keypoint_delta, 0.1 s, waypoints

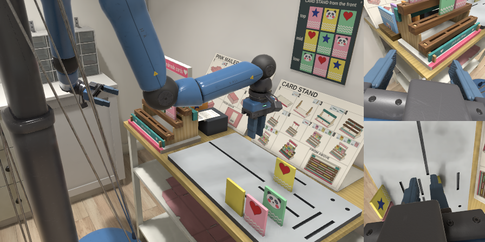R 238 489 898, -1 100 1, 85 0 52, 22. L -338 546 1364, 95 25 -17, -23 19 -96, 94. Base. Camera 666, 0 44 90, 100 1 0

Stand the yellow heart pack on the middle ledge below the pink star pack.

R570524441502501498502500499 L500500500 B500499500
